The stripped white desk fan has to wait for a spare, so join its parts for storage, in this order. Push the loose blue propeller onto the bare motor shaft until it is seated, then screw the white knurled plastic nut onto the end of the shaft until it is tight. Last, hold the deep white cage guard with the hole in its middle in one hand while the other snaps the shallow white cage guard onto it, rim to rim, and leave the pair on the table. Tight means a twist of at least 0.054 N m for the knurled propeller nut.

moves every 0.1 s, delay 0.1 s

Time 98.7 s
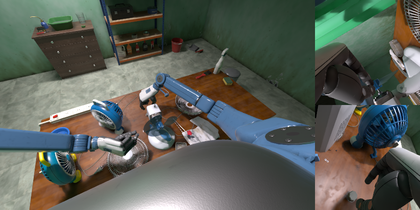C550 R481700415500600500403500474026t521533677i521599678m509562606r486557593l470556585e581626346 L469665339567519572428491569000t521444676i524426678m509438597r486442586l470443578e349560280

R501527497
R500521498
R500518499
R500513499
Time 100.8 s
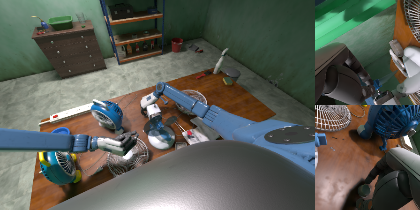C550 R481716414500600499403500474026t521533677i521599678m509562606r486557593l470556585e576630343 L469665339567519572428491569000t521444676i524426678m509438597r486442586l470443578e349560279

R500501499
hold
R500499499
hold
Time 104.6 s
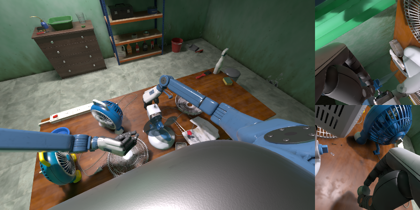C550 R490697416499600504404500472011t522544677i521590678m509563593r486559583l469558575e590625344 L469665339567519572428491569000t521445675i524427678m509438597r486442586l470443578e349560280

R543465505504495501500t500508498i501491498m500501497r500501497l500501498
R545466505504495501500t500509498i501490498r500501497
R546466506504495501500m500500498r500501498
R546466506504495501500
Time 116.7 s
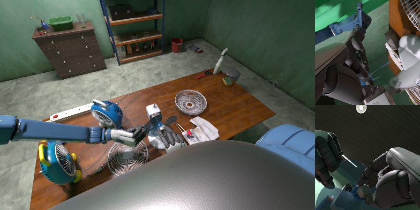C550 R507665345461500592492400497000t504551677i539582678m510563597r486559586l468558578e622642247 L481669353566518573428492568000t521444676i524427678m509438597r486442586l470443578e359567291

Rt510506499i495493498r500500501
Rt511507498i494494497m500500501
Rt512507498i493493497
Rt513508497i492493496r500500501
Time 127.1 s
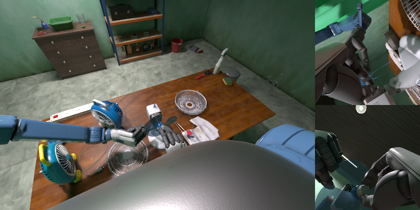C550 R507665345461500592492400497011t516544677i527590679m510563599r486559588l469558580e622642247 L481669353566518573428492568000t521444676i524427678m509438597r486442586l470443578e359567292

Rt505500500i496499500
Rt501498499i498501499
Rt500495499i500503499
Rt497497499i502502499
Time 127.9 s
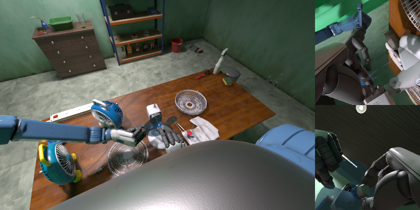C550 R507665345461500592492400497014t510542677i534592678m510563599r486559588l469558580e622642247 L481669353566518573428492568000t521444676i524427678m509438597r486442586l470443578e359567291

Rt498510500i503490499
Rt506512499i496489498
Rt509512499i493488497
Rt510507500i494492498
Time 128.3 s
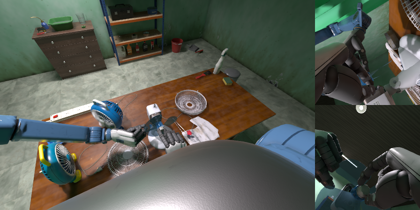C550 R507665345461500592492400497000t504552677i539583678m510563599r486559588l469558580e622642247 L481669353566518573428492568000t521444676i524427678m509438597r486442586l470443578e359567292

Rt510506500
Rt510506499i494492497
Rt511506498i493492497
Rt512507497i492492496
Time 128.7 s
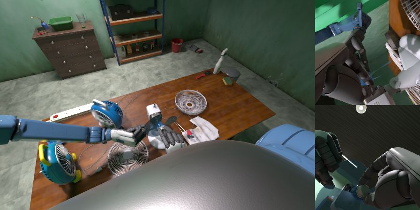C550 R507665345461500592492400497004t508549678i536585679m510563599r486559588l469558580e622642247 L481669353566518573428492568000t521444676i524427678m509438597r486442586l470443578e359567292

Rt513508497i492492496
Rt513509497i493491496
Rt511510497i494489497
Rt509511497i496488497
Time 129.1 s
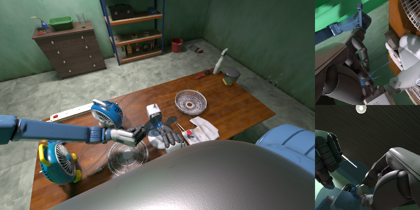C550 R507665345461500592492400497010t518545677i526590679m510563599r486559588l469558580e622642247 L481669353566518573428492568000t521444676i524427678m509438597r486442586l470443578e359567292

Rt503498500i497500500
Rt501495499i499503499
Rt499495499i501504499
Rt493497500i506502500
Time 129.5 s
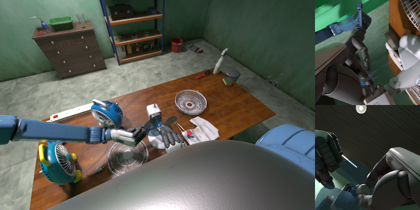C550 R507665345461500592492400497015t523542677i522592678m510563599r486559588l469558580e622642247 L481669353566518573428492568000t521444676i524427678m509438597r486442586l470443578e359567292

Rt486502500i513498500
Rt482507500i517493500
Rt485509500i514491500
Rt494510500i505491500
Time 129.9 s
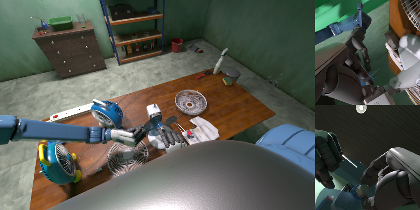C550 R507665345461500592492400497011t506544677i538590678m510563599r486559588l469558580e622642247 L481669353566518573428492568000t521444676i524427678m509438597r486442586l470443578e359567292

Rt503511499i497490498
Rt509512499i494488497
Rt510507500i495491498
Ri495492498
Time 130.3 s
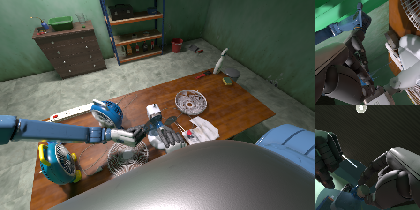C550 R507665345461500592492400497000t505553677i539583678m510563599r486559588l469558580e622642247 L481669353566518573428492568000t521444676i524427678m509438597r486442586l470443578e359567292

Rt510505499i494493497
Rt510505498i493493496
Rt512506497i493492496
Rt512507497i492492496
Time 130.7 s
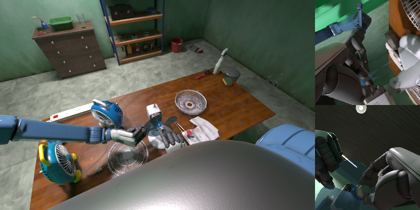C550 R507665345461500592492400497005t510548677i534587679m510563599r486559588l469558580e622642247 L481669353566518573428492568000t521444676i524427678m509438597r486442586l470443578e359567292

Rt513508497i492491497
Rt512509497i493490497
Rt510511497i495489497
Rt504500500i496499500
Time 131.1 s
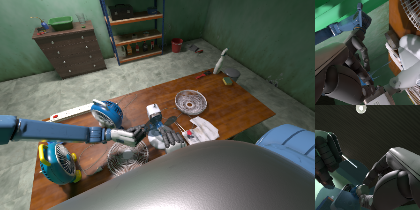C550 R507665345461500592492400497011t519544677i524590679m510563599r486559588l469558580e622642247 L481669353566518573428492568000t521444676i524427678m509438597r486442586l470443578e359567292

Rt502497500i498502500
Rt501496500i500503500
Rt497497499i503502499
Rt490500500i511500500
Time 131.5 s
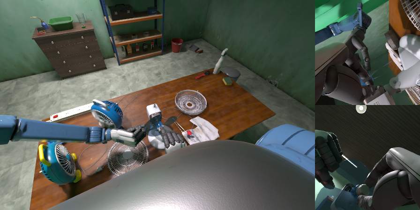C550 R507665345461500592492400497016t522541677i522593679m510563599r486559588l469558580e622642247 L481669353566518573428492568000t521444676i524427678m509438597r486442586l470443578e359567292

Rt483505500i516495500
Rt483509500i516492500
Rt490509499i509491499
Rt500510499i501490498
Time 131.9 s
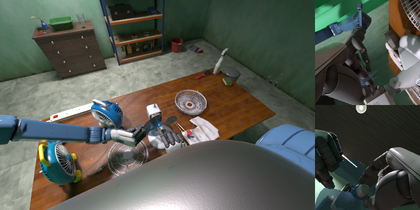C550 R507665345461500592492400497008t503546677i540588679m510563599r486559588l469558580e622642247 L481669353566518573428492568000t521444676i524427678m509438597r486442586l470443578e359567291

Rt507511499i495489497
Rt509511499i494488497
Rt509506500i494492498
Rt510505500
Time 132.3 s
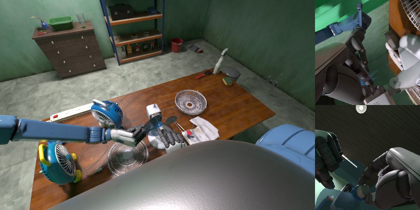C550 R507665345461500592492400497000t505552677i539583678m510563599r486559588l469558580e622642247 L481669353566518573428492568000t521444676i524427678m509438597r486442586l470443578e359567292

Rt511505499i494493497
Rt512505498i493493497
Rt513506498i492493497
Rt514507498i492492497
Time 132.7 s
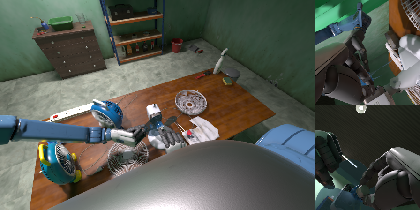C550 R507665345461500592492400497006t509548677i534587679m510563599r486559588l469558580e622642247 L481669353566518573428492568000t521444676i524427678m509438597r486442586l470443578e359567292

Rt513509497i492490496
Rt512511497i494489497
hold
Rt503499499i498501499
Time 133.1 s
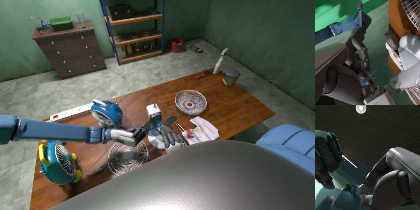C550 R507665345461500592492400497012t521544677i523591679m510563599r486559588l469558580e622642247 L481669353566518573428492568000t521444676i524427678m509438597r486442586l470443578e359567292

Rt500496499i499503499
Rt498496499i501503499
Rt492498500i507501500
Rt485503500i514497500
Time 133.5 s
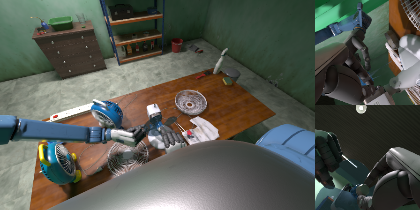C550 R507665345461500592492400497017t521540676i522594678m510563599r486559588l469558580e622642247 L481669353566518573428492568000t521444676i524427678m509438597r486442586l470443578e359567292

Rt482507500i517492500
Rt487509500i513491500
Rt496510500i504491499
Rt505511499i497489498
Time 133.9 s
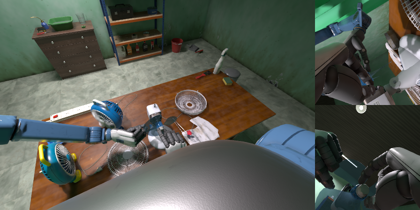C550 R507665345461500592492400497006t502547677i541586679m510563599r486559588l469558580e622642247 L481669353566518573428492568000t521444676i524427678m509438597r486442586l470443578e359567292

Rt509512499i493487497
Rt510507500i494490498
Rt510505500i494491498
Rt511505499i494492497
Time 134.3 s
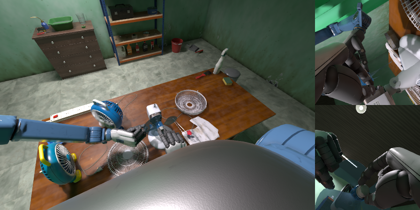C550 R507665345461500592492400497000t505552677i539584679m510563599r486559588l469558580e622642247 L481669353566518573428492568000t521444676i524427678m509438597r486442586l470443578e359567292

Rt512506498i493492496
R499500500t513506498i492492496
Rt514507497i492491496
Rt513509497i492489496
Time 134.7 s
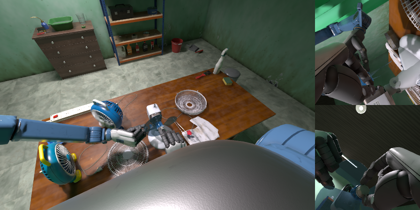C550 R507665345461500592492400497008t512547677i532589679m510563599r486559588l469558580e622642247 L481669353566518573428492568000t521444676i524427678m509438597r486442586l470443578e359567292

Rt511510497i494488497
Rt508511497i496488497
Rt502499500i497500500
Rt500496499i499503499
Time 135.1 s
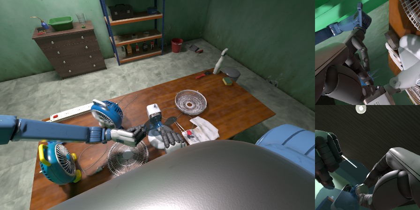C550 R507665345461500592492400496011t523545677i522590679m510563599r486559588l469558580e622643247 L481669353566518573428492568000t521444676i524427678m509438597r486442586l470443578e359567292

Rt499495499i500504499
Rt494496500i504502500
Rt487500500i511498500
Rt482506500i516494500
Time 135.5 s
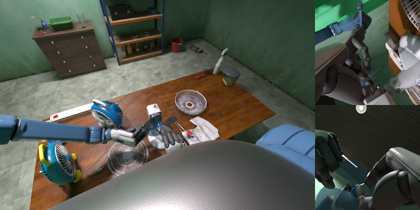C550 R507665345461500592492400497018t519540677i524594679m510563599r486559588l469558580e622643247 L481669353566518573428492568000t521444676i524427678m509438597r486442586l470443578e359567292

Rt484509500i516491500
R500499499t492510500i508491499
Rt502511499i499489498
Rt508512499i493488497
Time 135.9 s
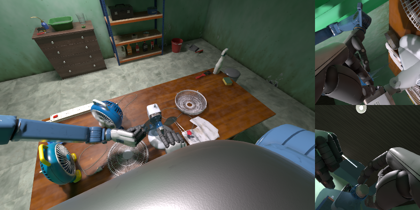C550 R507665345461500592492400497004t502549677i542586679m510563599r486559588l469558580e622643247 L481669353566518573428492568000t521444676i524427678m509438597r486442586l470443578e359567292

Rt510507500
hold
Rt510505499i495492497
Rt510506498i494492497
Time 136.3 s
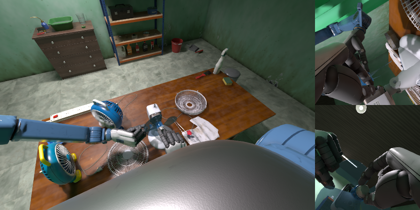C550 R507665345461500592492400497001t506551677i538584679m510563599r486559588l469558580e622643247 L481669353566518573428492568000t521444676i524427678m509438597r486442586l470443578e359567292

Rt511506498i492492497
Rt512506498i492492497
Rt513507497i492491496
Rt512509497i493490497
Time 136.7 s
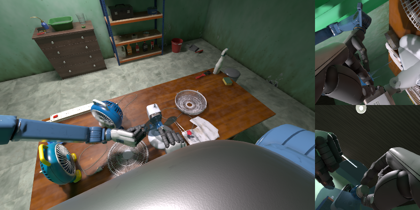C550 R507665345461500592492400497008t514546677i530588679m510563599r486559588l469558580e622643247 L481669353566518573428492568000t521444676i524427678m509438597r486442586l470443578e359567292

Rt510510497i494489497
Rt504499500i496500500
Rt501497499i498502499
Rt500495499i500504499
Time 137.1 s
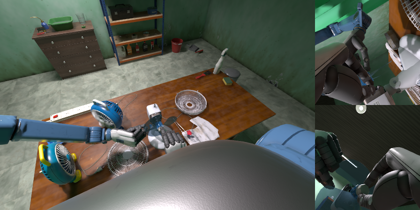C550 R507665345461500592492400497013t522543677i522591679m510563599r486559588l469558580e622643247 L481669353566518573428492568000t521444676i524427678m509438597r486442586l470443578e359567292

Rt498496500i502503500
Rt491499500i509500500
Rt484504500i515496500
Rt482509500i516492500
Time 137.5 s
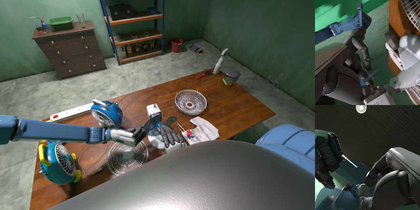C550 R507665345461500592492400497017t516540677i528594679m510563599r486559588l469558580e622643247 L481669353566518573428492568000t521444676i524427678m509438597r486442586l470443578e359567291

Rt489509500i511491500
Rt498510500i502490499
Rt506511499i496489498
Rt509511499i494488497
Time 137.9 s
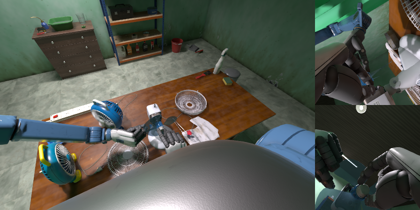C550 R507665345461500592492400497001t503551677i541584679m510563599r486559588l469558580e622643247 L481669353566518573428492568000t521444676i524427678m509438597r486442586l470443578e359567292

Rt509506500i495491498
Rt510505499i495492497
Rt511505499i494493497
Rt511505498i493493496
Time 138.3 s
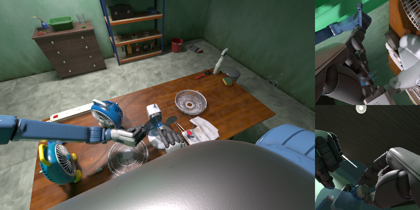C550 R507665345461500592492400497001t507551677i538584679m510563599r486559588l469558580e622643247 L481669353566518573428492568000t521444676i524427678m509438597r486442586l470443578e359567292

Rt512506498i492492497
Rt513507497i492491496
Rt513508497i492490496
Rt511510497i493489496
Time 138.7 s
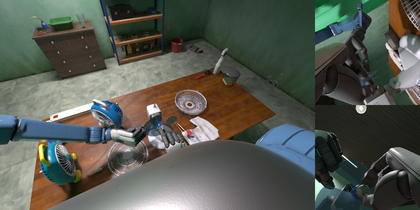C550 R507665345461500592492400497009t515546677i529589679m510563599r486559588l469558580e622643247 L481669353566518573428492568000t521444676i524427678m509438597r486442586l470443578e359567292

Rt509511497i496488497
Rt503499500i497500500
Rt501496500i499503500
Rt499496499i500503499
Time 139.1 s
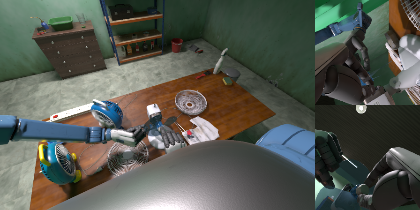C550 R507665345461500592492400497013t522543677i521592679m510563599r486559588l469558580e622643247 L481669353566518573428492568000t521444676i524427678m509438597r486442586l470443578e359567292

Rt494498499i506502499
Rt487502500i513498500
Rt482507500i517493500
Rt484509500i514491500
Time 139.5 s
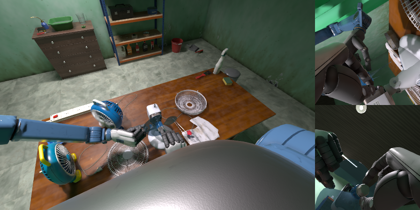C550 R507665345461500592492400497015t513541677i531593679m510563599r486559588l469558580e622643247 L481669353566518573428492568000t521444676i524427678m509438597r486442586l470443578e359567292

Rt494509499i506491499
Rt503510500i498490499
Rt509511499i494488497
Rt510507500i494490498
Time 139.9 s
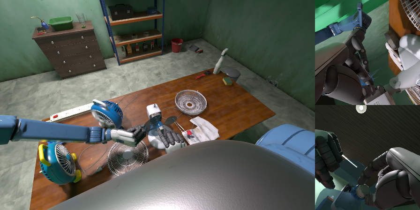C550 R507665345461500592492400497000t504552677i540583678m510563599r486559588l469558580e622643247 L481669353566518573428492568000t521444676i524427678m509438597r486442586l470443578e359567292

Ri495492498
Rt510505499i494492497
Rt511505499i493492497
Rt512505498i492492496
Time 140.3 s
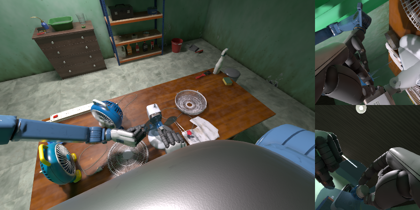C550 R507665345461500592492400497002t507550677i536585679m510563599r486559588l469558580e622643247 L481669353566518573428492568000t521444676i524427678m509438597r486442586l470443578e359567292

Rt513507497i492492496
Rt514508497i493491496
Rt513510497i494489497
Rt511511497i495488497
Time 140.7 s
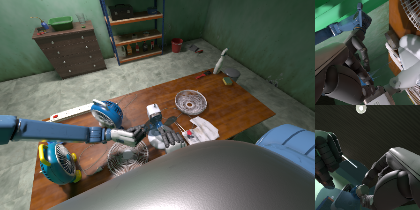C550 R507665345461500592492400497010t516545677i527590679m510563599r486559588l469558580e622643247 L481669353566518573428492568000t521444676i524427678m509438597r486442586l470443578e359567292

Rt505500500i496499500
Rt502497499i498502499
Rt500495499i500503499
Rt496497499i503502499
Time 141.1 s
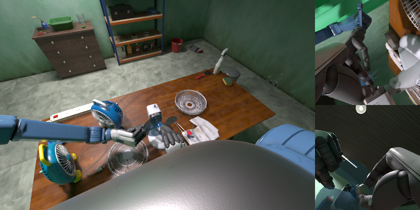C550 R507665345461500592492400497015t522542676i522593678m510563599r486559588l469558580e622643247 L481669353566518573428492568000t521444676i524427678m509438597r486442586l470443578e359567292

Rt489500500i510499500
Rt483505500i516495500
Rt483509500i516491500
Rt490509500i509491499
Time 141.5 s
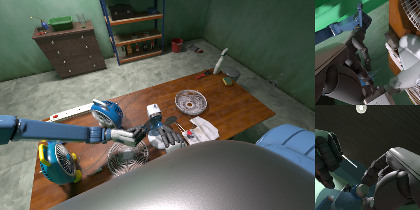C550 R507665345461500592492400497013t508543676i535591679m510563599r486559588l469558580e622643247 L481669353566518573428492568000t521444676i524427678m509438597r486442586l470443578e359567291

Rt500510500i501490499
Rt507511500i495488498
Rt509511499i493487497
Rt509506500i494491498
